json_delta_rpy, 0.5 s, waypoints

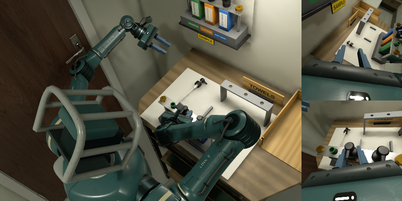R 419 29 188, 78 27 -56, 32 -95 0, 31. L 621 302 230, 27 -77 -57, -94 -33 0, 38. Base. Camera -20 -464 1203, 32 51 -80, 66 -72 -20

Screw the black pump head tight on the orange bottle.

{"right": {"position": {"x": -2.2, "y": -0.3, "z": 0.4}, "rotation": {"roll": 0.0, "pitch": 0.0, "yaw": 0.1}, "grip": 0.38}, "left": {"position": {"x": -0.1, "y": 0.0, "z": 0.0}}, "base": {"forward": 0.0, "left": 0.2, "turn_left": 0.0}}
